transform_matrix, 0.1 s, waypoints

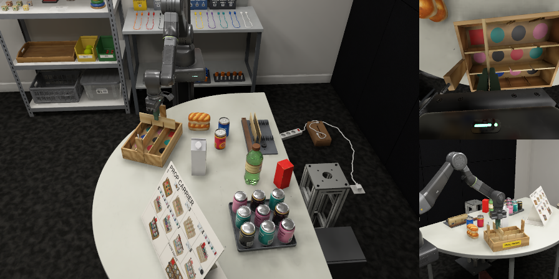R 623 -177 134, 0 0 -100, 91 -42 0, 3. Base. Camera 2029 -117 1184, -75 11 -65, 13 99 2
matrix: 0.416 0.910 -0.002 0.623 0.910 -0.416 0.000 -0.177 -0.001 -0.002 -1.000 0.134; gripper: 0.003
base: 0.000 0.000 0.000

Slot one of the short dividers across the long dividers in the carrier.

matrix: 0.416 0.909 -0.002 0.623 0.909 -0.416 0.000 -0.175 -0.001 -0.002 -1.000 0.126; gripper: 0.000
